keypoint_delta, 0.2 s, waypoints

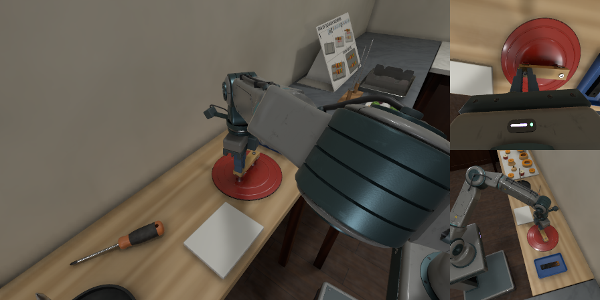R 31 444 477, 0 100 0, 42 0 91, 10. Base. Camera 507, -1 63 78, 100 2 0

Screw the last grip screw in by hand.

R501500500478500500517501497 B500500500
